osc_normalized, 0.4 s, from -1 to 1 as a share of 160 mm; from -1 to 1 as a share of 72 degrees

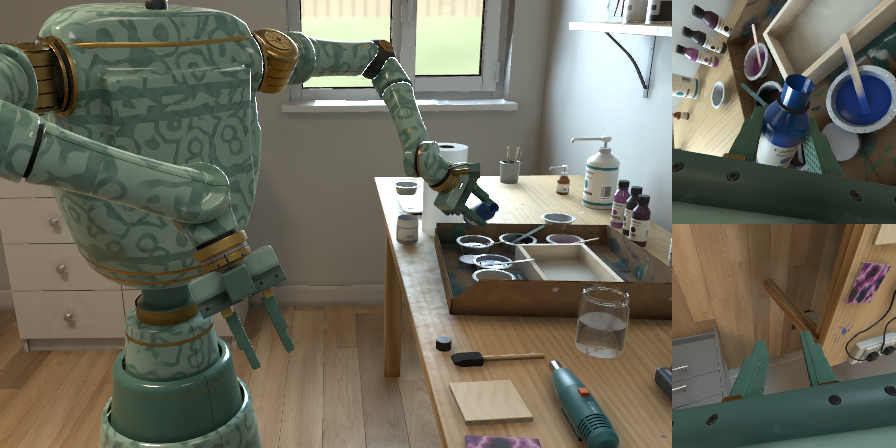R 520 -157 163, 47 12 -88, 42 84 34, 35. L 348 616 132, 36 68 -64, 1 -69 -72, 40. Camera 1085 -611 566, -67 68 -31, 71 70 -1

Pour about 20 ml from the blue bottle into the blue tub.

[0.000, 0.000, 0.000, 0.000, 0.000, 0.000, 0.36, 0.129, -0.257, 0.080, -0.062, -0.185, 0.070, 0.39]
